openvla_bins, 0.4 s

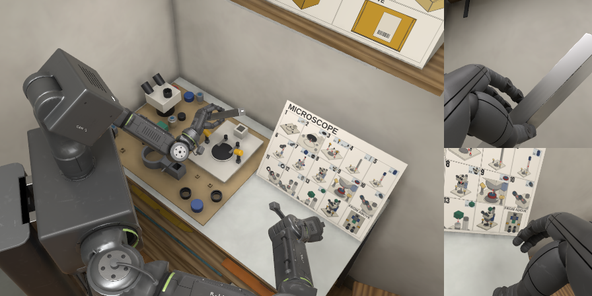R 224 227 1201, -10 36 93, 94 -26 20, 55, tips 13 6 104, 20 73 105, 5 73 106, -8 34 55, -18 32 50. L -3 -113 1478, 84 -20 50, 11 97 22, 19, tips 13 -23 104, 19 -55 105, -1 -52 104, -9 -36 47, -18 -35 43. Base. Camera 1278, 0 -62 -78

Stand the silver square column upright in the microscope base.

128 128 128 128 128 128 173 128 128 128 128 128 128 128 128 128 128 128 128 128 128 128 153 102 145 79 135 41 12 128 128 128 128 128 128 129 128 128 128 128 128 128 128 128 128 128 128
